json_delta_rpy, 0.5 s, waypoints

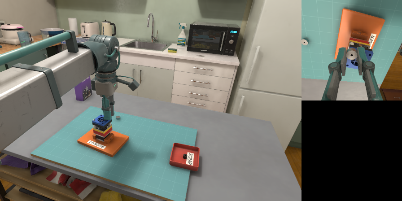R 739 6 922, 0 0 -100, -99 -15 0, 18. Camera 258 -292 1271, 85 26 -47, 31 -95 4

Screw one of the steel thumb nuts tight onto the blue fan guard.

{"arm": {"position": {"x": 0.0, "y": 0.2, "z": 0.1}, "rotation": {"roll": 0.0, "pitch": 0.0, "yaw": -73.8}, "grip": 0.14}}
